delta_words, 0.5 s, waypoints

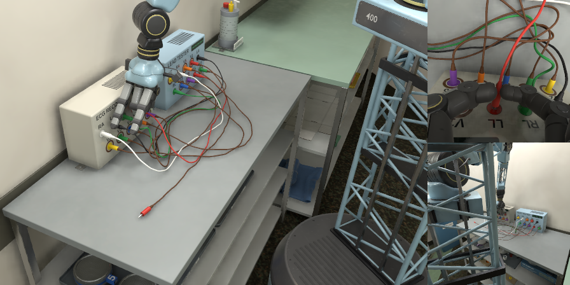R -181 685 1117, -12 99 -7, -32 -10 -94, 3, tips 0 -15 158, 30 120 161, 0 12 159, -30 117 164. Base. Camera 790, 2 57 82, 100 -4 0

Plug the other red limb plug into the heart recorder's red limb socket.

R left 10 up 2 away 5 tipleft 2 close 3t500510494i500500500m500483490r500502498 B500500500
